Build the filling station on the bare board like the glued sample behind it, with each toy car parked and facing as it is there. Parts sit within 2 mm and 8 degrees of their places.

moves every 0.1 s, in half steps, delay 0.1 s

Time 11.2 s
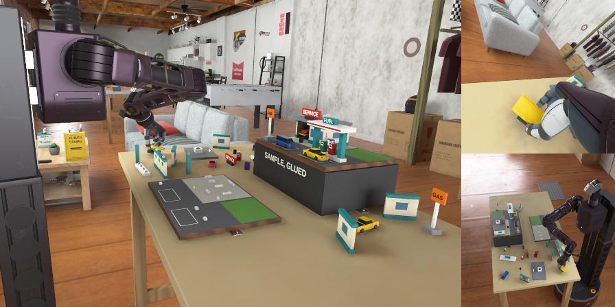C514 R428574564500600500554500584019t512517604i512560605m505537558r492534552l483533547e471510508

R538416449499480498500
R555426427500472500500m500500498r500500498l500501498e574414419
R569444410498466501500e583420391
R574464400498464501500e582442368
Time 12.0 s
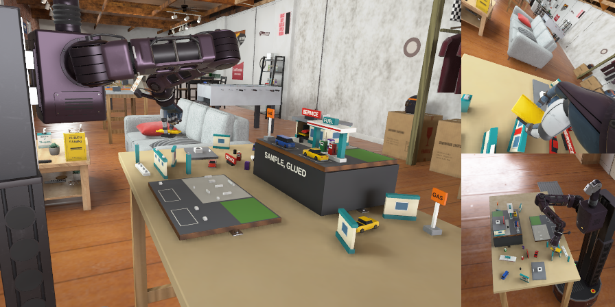C514 R450554536500600500521500598019t512517604i513560605m505538553r492534548l482535543e495488472

R577500396497462499500r500501499e505472327
R575498397499462498500e486478333
R575498397499462498500e472492341
R574500403500464500500e463512355
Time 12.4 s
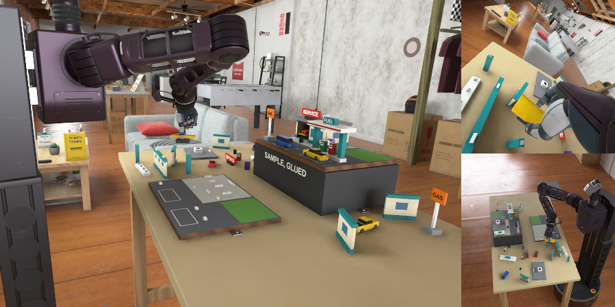C514 R465554515500600500495500600019t512517604i513560605m505538553r492535548l482535543e497484438

R572502408500466500500e459536371
R570508412498468501500r499501499e457560384
R571516407498466501500
R568530406497470499500
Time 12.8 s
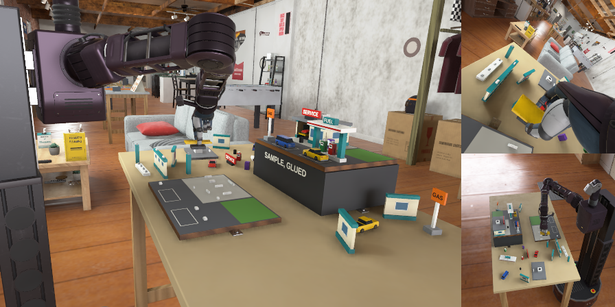C514 R479554497500600500474499596019t512517604i513560605m505538553r492535547l482535543e489490413

R549554433499480498500
R526574465497490499500
R509568488
R502548499
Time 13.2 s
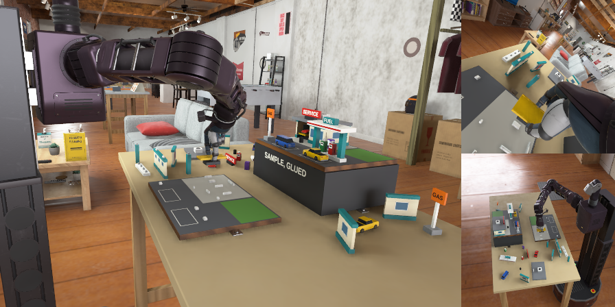C514 R489563483499600500460499592019t512517604i513560605m505538553r491536547l482535543e484497403

R498526501t503518495
R498514501
R498508501
hold
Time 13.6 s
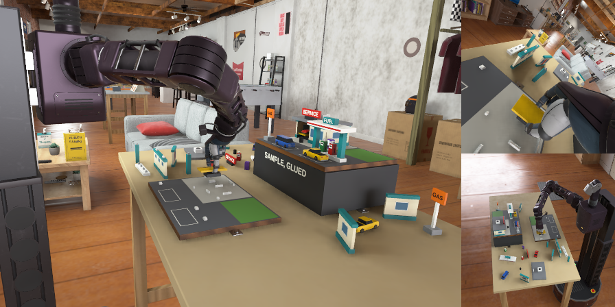C514 R489570483499600499460500592019t513517604i513560605m505538553r491536547l482535543e485499405

R498502501
R498502501
hold
hold
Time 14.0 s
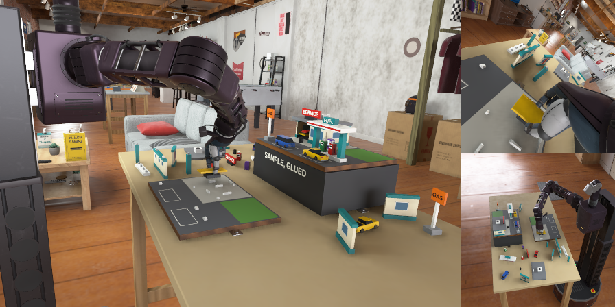C514 R489571483499600499460500592019t514517604i513560605m505538553r491536547l482535543e485499405

R498500501
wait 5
R497498502
hold
Rt501518496
hold
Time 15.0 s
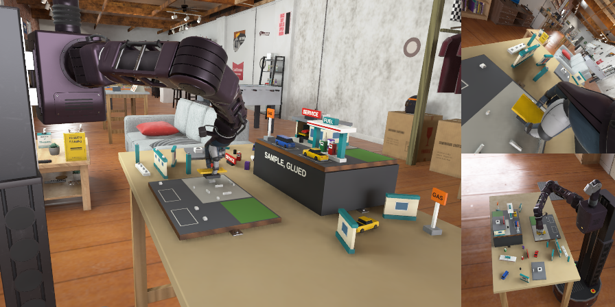C514 R489571483499600499460500592019t514517604i513560605m505538553r491536547l482535543e485499405

hold
R498500504500498500500
R498504504503496501500
R499508505503494501500
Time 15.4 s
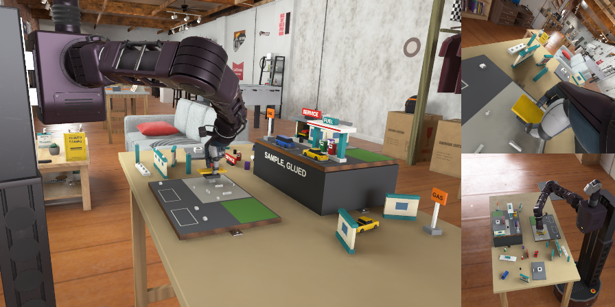C514 R489571483499600500459500591019t514517604i513560605m505538553r491536547l482535543e485499405

R498510504
R499510503
R498510501500498500500
R498512501
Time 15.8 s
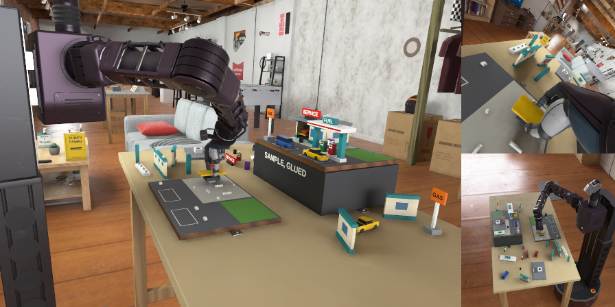C514 R489573483499600501457499590019t514517604i513560605m505538553r491536547l482535543e486500406

R497510502
R498508501
R498504501
R498502501
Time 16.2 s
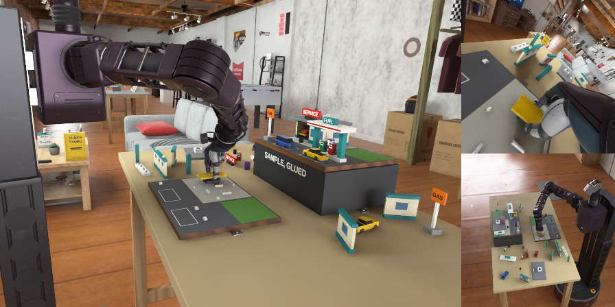C514 R489575483499600501456499590019t514517604i513560605m505538553r491536547l482535543e487501407

hold
Rt500519495
R498500501
hold
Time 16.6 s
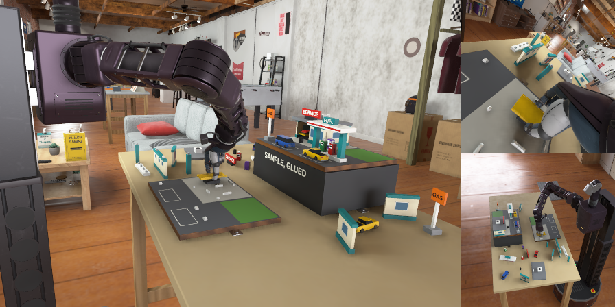C514 R489576483499600501456499590019t513517604i513560605m505538553r491536547l482535543e487501407

hold
Rt500513497i501488497
Rt500504499i500496499
Rt500499500i500501500
Rt500497500i500503500
Rt500495500i500505500
Rt500493500i500507500m500499504r500500501l500500502
Rt500495500i500505500m500500505r500498505l501498504
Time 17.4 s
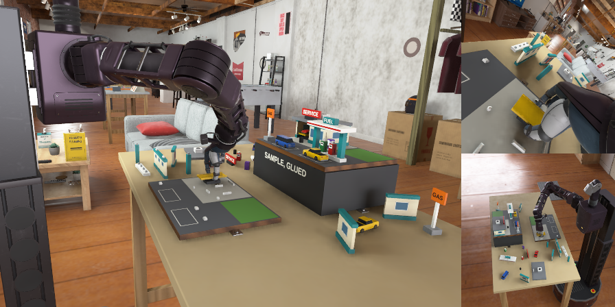C514 R489576483499600501456499590026t513513604i513565605m505538553r491536547l482535543e487501407

Rt500498500m500500505r500499504l500499503
R498496501m500500505r501498504l501498503
R498486501m500499504r501498503l501499502
R498476501m500499503r500499503l501499502
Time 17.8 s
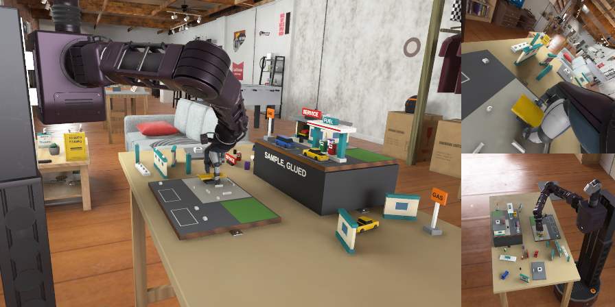C514 R489575483499600501456499590031t513509604i513568605m505537560r492534552l482533547e487501407

R498472501m500500502
R498472501l500500501
R497482502r500501501l500500501
Rl500500501
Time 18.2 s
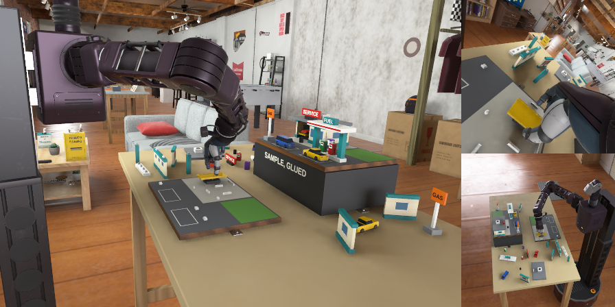C514 R489570483499600501456499590030t513509604i513568605m505537562r492533554l482532549e485500406

hold
Rr500500501
hold
Ri500502501m500500501
Rt500495501i502507501m499501511
Rt500488501i504512501m499514531
Rt500483499i505516499m499534539
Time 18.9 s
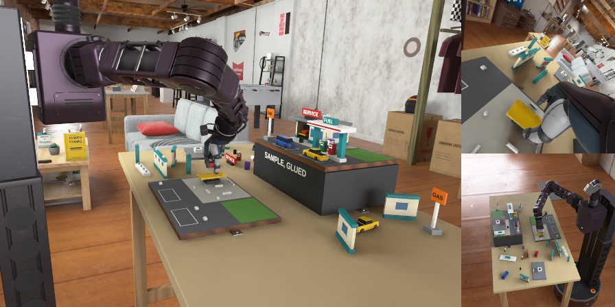C514 R489570483499600501456499590033t513508605i513571606m505536565r492534556l482532550e485500405

Rt500485498i505512499m501545530
Ri504508498m501536512
Rm501523502
Rm500511499
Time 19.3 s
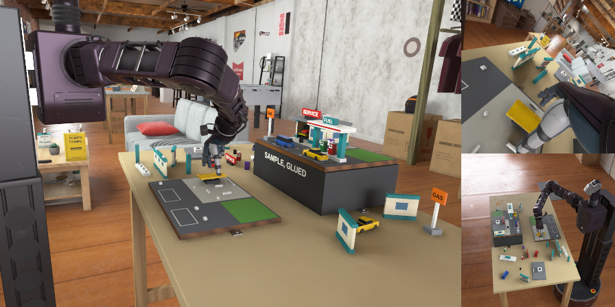C514 R489570483499600501456499590079t512490604i519587605m505578606r492534556l482532550e485500405

Rt500501500i500499500m500502500
R502492515500502500500t500512501i500488501m500488500
R506482538500504500500t500516501i500488500
R512476569499510498500t500514501m500488500
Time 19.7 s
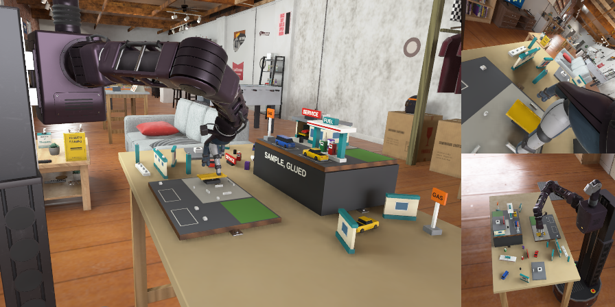C514 R489570484499600501457499590079t513493604i520584606m505584605r492534556l482532550e486499406

R515482595499520498500t500512500i500492499m500488500
R518488609500530500500t500514500i500487500m500488500
R521492617500540500500t500513500i500487501m500488500
R519494618500546500500t500504500i500489500m500495500
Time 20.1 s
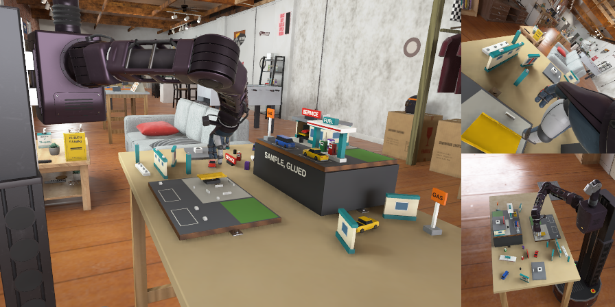C514 R492566500499600500468500595046t513511605i520570605m505568606r492534556l482532550e493496419

R519496618502548499500t500503500i500495500m500495500e525490605
R519498618502548499500t500501500m500498500e518498605
R519500618501550497500t501508498i500497499m500495498r500500499l500500499e512510606
R520500620501550497500t500503499m500498499r500500499l500501500e505514610
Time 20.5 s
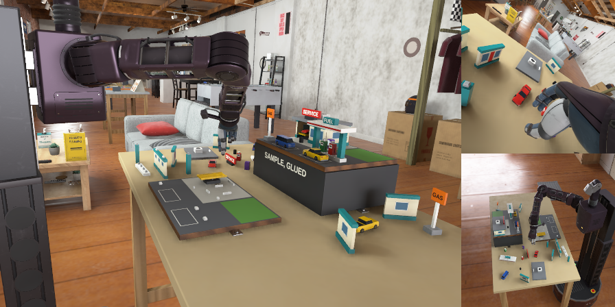C514 R496566522499600500498500600030t513517605i520560605m505560606r492534556l482532550e498494439

R520500620501550497500t501509498i499495499m500495499r500500498l500501499
R522498619502548499500t500498501i500501501m500501501r500500501l500500501
R522498619502550499500r500500501
R522500619501550497500
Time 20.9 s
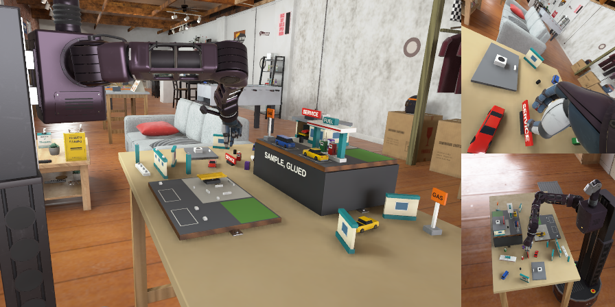C514 R501566545499600500529500596020t513524603i519556605m505556604r492534554l482533549e498497460

R519502618501550497500e457518623
R519502614501546497500i500501500
R518502605501540497500
R515504586499530498500
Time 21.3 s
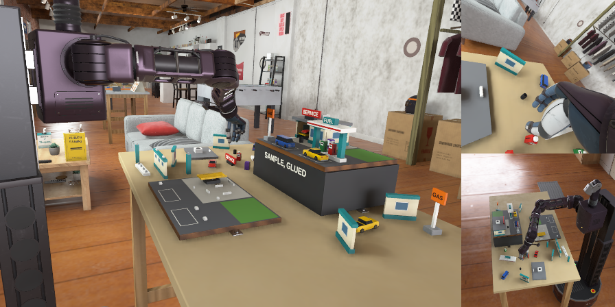C514 R505566567499600500558500582026t513520605i520559606m505559605r492534555l482533550e491500484

R511508563499518498500
R507508540
R505506520
R503502510
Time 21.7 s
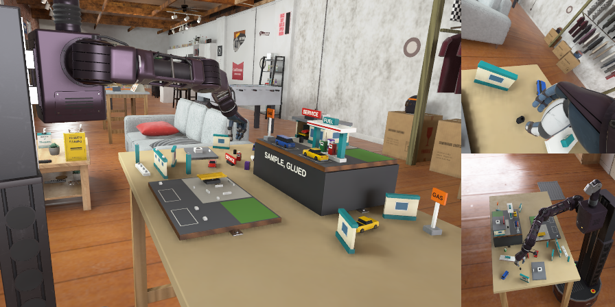C514 R507567581500600500569500573027t513520605i520559606m505559605r492534555l482533550e480506499

hold
hold
hold
hold
hold
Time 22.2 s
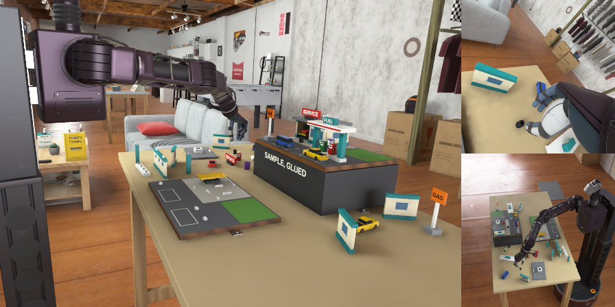C514 R508568582500600500569500573027t513520605i520559606m505559605r492534555l482533550e479507501

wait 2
R497524495500502500500
R497550490
R495560491
R497548495
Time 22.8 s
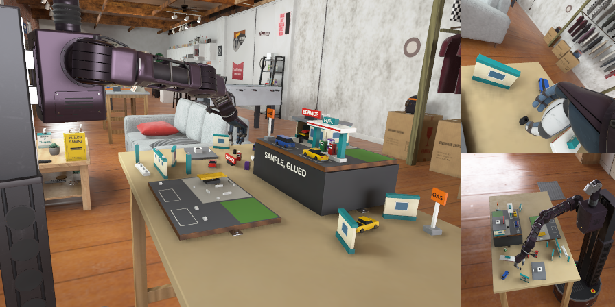C514 R508574581500600500569500572027t513520605i520559606m505559605r492534555l482533550e479509501

R497532499
R497522499
R497512499e497518499
R497506499e500516496
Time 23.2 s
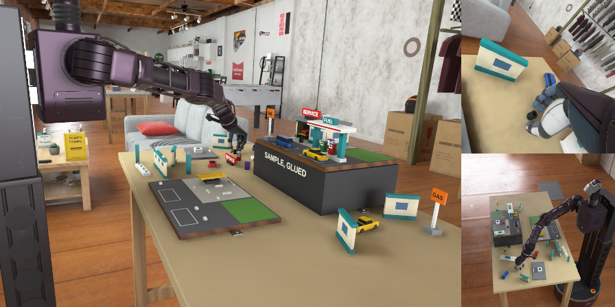C514 R508580581500600500569500572027t513520605i520559606m505559605r492534555l482533550e477514501

hold
hold
hold
Rt500505500i500494500m500495500
hold
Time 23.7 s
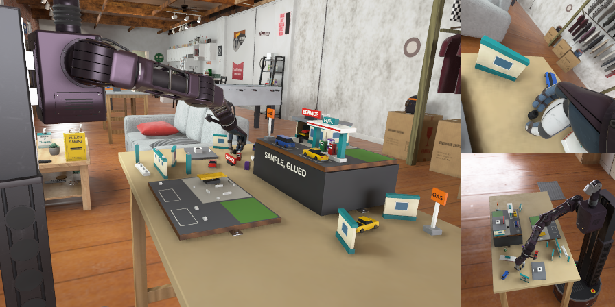C514 R508580581500600500569500572027t513520605i520559606m505559605r492534555l482533550e477516501

Rt500505500i500494500m500495500
Rt500504500i500494500m500495500
Rt500504500i500494500m500495500
Rt499504500i500493500m500495500
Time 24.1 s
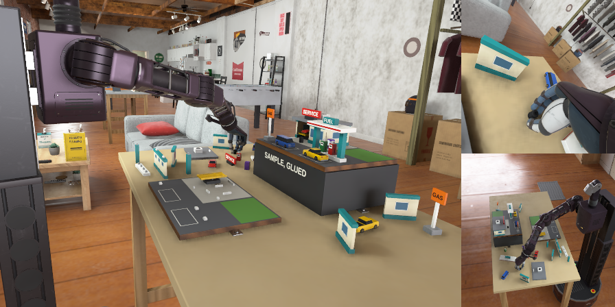C514 R508580581500600500569500572013t513526605i520551606m505552605r492534555l482533550e477516501

Rt499505500i500493500m500495500
Rt500500499i500498499m500495500
Rm500497500
Rt501507498i499495498m500498499
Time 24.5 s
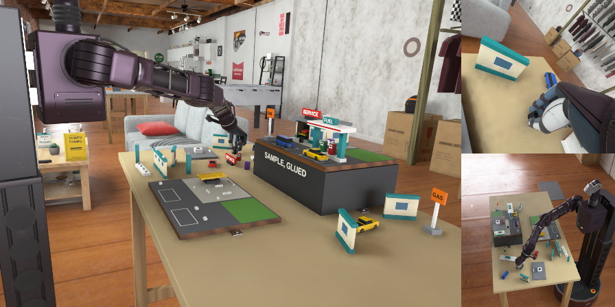C514 R508580581500600500569500572008t512526605i520547606m505547606r492534555l482533550e477516501

Rt501513497i499493498m500498498r500500498l501500498
hold
R497490499t501510497i498493498m500497498r500500497
R497472499l501500498
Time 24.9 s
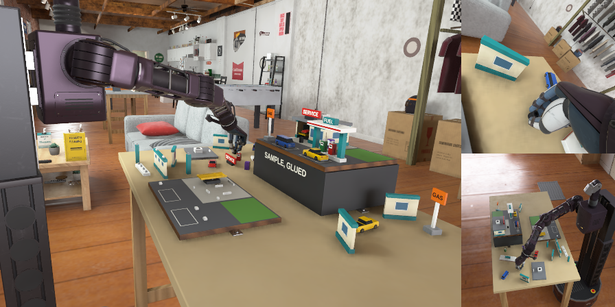C514 R508580581500600500569500572005t512529604i521547606m505547605r492534554l482533549e477516501

R496456489500498500500m500496498r500500498
R491450468500494500500r500500498l500500498
R485452442500488500500
R478462416500478500500t502510497i498492497r500500498l500500498
